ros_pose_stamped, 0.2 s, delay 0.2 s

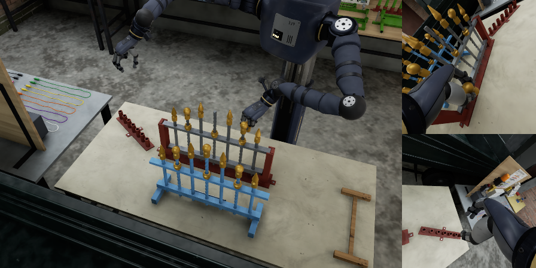R 661 -421 424, 0 0 -100, 90 -43 0, 40, tips 15 19 124, 24 74 125, 6 74 125, -10 41 66, -22 40 59. L 401 53 194, 5 -2 -100, -91 41 -6, 14, tips 15 -31 125, 24 -60 126, 6 -60 125, -10 -43 56, -22 -42 51. Base. Camera 1344 648 1252, -51 -48 -71, -68 74 -1
right_pose: {position: {x: 0.6609, y: -0.4207, z: 0.4241}, orientation: {x: 0.844, y: 0.536, z: 0.000, w: 0.001}}
right_gripper: {position: 0.0402}
right_thumb: {thumb_x: 0.0149, thumb_y: 0.0192, thumb_z: 0.1242}
right_index: {index_x: 0.0239, index_y: 0.0744, index_z: 0.1250}
right_middle: {middle_x: 0.0061, middle_y: 0.0744, middle_z: 0.1254}
right_ring: {ring_x: -0.0096, ring_y: 0.0406, ring_z: 0.0661}
right_little: {little_x: -0.0217, little_y: 0.0395, little_z: 0.0592}
left_pose: {position: {x: 0.4012, y: 0.0534, z: 0.1942}, orientation: {x: -0.541, y: 0.841, z: -0.024, w: 0.017}}
left_gripper: {position: 0.0140}
left_thumb: {thumb_x: 0.0146, thumb_y: -0.0308, thumb_z: 0.1248}
left_index: {index_x: 0.0244, index_y: -0.0595, index_z: 0.1260}
left_middle: {middle_x: 0.0062, middle_y: -0.0601, middle_z: 0.1252}
left_ring: {ring_x: -0.0099, ring_y: -0.0426, ring_z: 0.0557}
left_little: {little_x: -0.0220, little_y: -0.0418, little_z: 0.0508}
base: {forward: 0.0000, left: 0.0000, turn_left: 0.000}

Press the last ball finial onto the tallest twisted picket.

right_pose: {position: {x: 0.6611, y: -0.4209, z: 0.4236}, orientation: {x: 0.844, y: 0.536, z: 0.000, w: 0.001}}
right_gripper: {position: 0.0401}
right_thumb: {thumb_x: 0.0150, thumb_y: 0.0191, thumb_z: 0.1242}
right_index: {index_x: 0.0239, index_y: 0.0745, index_z: 0.1249}
right_middle: {middle_x: 0.0061, middle_y: 0.0748, middle_z: 0.1254}
right_ring: {ring_x: -0.0096, ring_y: 0.0406, ring_z: 0.0662}
right_little: {little_x: -0.0216, little_y: 0.0395, little_z: 0.0593}
left_pose: {position: {x: 0.4333, y: 0.0043, z: 0.2767}, orientation: {x: -0.537, y: 0.843, z: -0.024, w: 0.017}}
left_gripper: {position: 0.0001}
left_thumb: {thumb_x: 0.0172, thumb_y: -0.0476, thumb_z: 0.1199}
left_index: {index_x: 0.0219, index_y: -0.0496, index_z: 0.1224}
left_middle: {middle_x: 0.0059, middle_y: -0.0542, middle_z: 0.1232}
left_ring: {ring_x: -0.0099, ring_y: -0.0429, ring_z: 0.0553}
left_little: {little_x: -0.0213, little_y: -0.0410, little_z: 0.0515}
